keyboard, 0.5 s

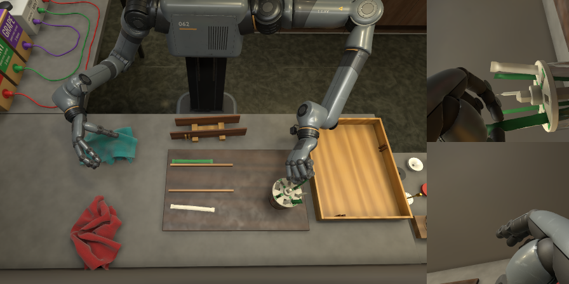R -334 757 321, 80 47 -37, -24 -32 -92, 96, tips 17 -13 122, 29 106 123, 6 107 125, -18 107 121. L 297 764 210, 33 44 -83, 81 31 49, 1, tips 17 -32 108, 25 -56 109, 6 -44 68, -13 -42 61. Base. Camera 945, 2 91 41, 100 -2 0

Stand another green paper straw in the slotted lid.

L> a1 f4 l1 x1 thumb 0 1 1
